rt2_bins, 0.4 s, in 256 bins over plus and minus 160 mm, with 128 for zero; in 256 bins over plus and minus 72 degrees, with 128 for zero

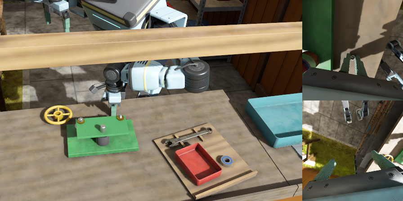R 347 -112 1124, 0 0 -100, 0 100 0, 110. L 384 259 888, 1 0 -100, -67 -74 0, 16. Base. Camera 1189 995 1848, -64 -44 -63, -62 78 10

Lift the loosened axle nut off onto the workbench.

0 128 128 128 128 128 128 0 128 128 126 128 128 128 254 128 128 128
